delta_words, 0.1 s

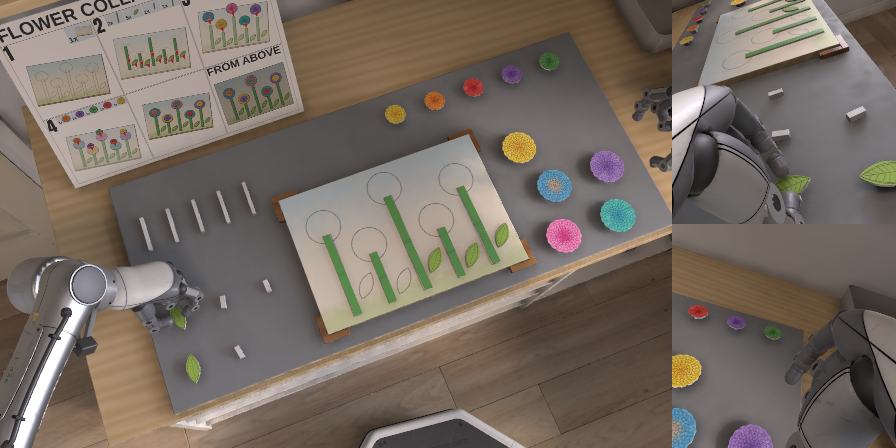R 468 929 444, -28 96 -5, -16 0 99, 40, tips 13 12 129, 16 89 130, 7 47 80, -11 44 72. L -250 1052 194, 15 96 -25, -85 0 -52, 5, tips 17 -35 123, 18 -65 124, 7 -47 76, -11 -44 68. Base. Camera 1089, 0 95 31, 100 0 0

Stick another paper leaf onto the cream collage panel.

R open 1t500499500i499500500m500500500r500500500 L right 19 up 16 away 4 cw 5 close 5t501496498i500503499m500500501r500500500 B500500500
